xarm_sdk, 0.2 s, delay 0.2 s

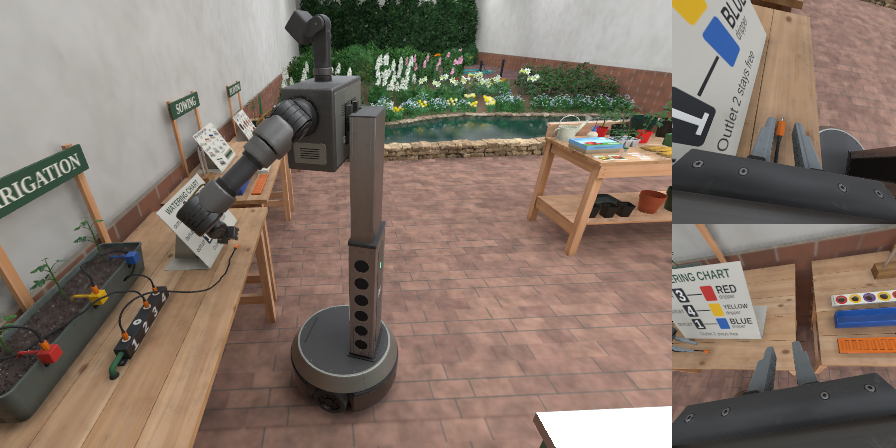R 503 -311 323, 63 36 -69, 51 -86 0, 24. L 452 143 70, 17 -71 -68, -97 -23 -1, 24. Base. Camera -389 1220 831, 28 -83 -48, -95 -30 -3
right.set_servo_cartesian([502.8, -311.4, 322.5, 179.7, -46.5, 30.6])
right.set_gripper_position(183)
left.set_servo_cartesian([452.1, 143.3, 69.6, -179.4, -46.9, -77.3])
left.set_gripper_position(189)
base.move(0.0, 0.0, 0.0)

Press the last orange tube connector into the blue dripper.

right.set_servo_cartesian([502.7, -311.1, 322.6, 179.7, -46.5, 30.6])
left.set_servo_cartesian([453.4, 133.6, 47.7, -179.9, -47.3, -76.9])
